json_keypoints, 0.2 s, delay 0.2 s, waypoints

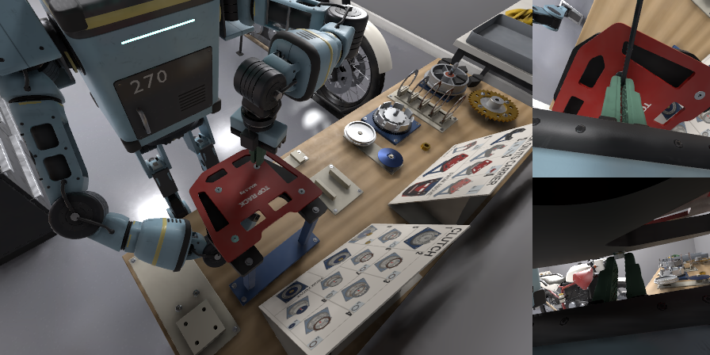R 402 43 167, -27 85 46, 95 30 0, 11. L 401 47 253, 0 0 -100, 94 33 0, 4. Base. Camera 717 -215 771, -42 39 -82, 63 77 5
{"right": {"points": [433.7, -58.9, 111.5, 386.6, 38.0, 166.6, 416.4, 47.5, 166.5]}, "left": {"points": [400.8, 47.5, 373.4, 412.5, 51.0, 253.4, 389.4, 42.9, 253.4]}, "base": [0.0, 0.0, 0.000]}

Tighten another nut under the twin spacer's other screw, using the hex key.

{"right": {"points": [432.9, -59.4, 111.8, 380.6, 36.0, 166.6, 421.0, 48.8, 166.5]}, "left": {"points": [400.2, 48.0, 373.6, 409.8, 50.6, 253.6, 390.9, 44.0, 253.6]}, "base": [0.2, -0.2, 0.000]}
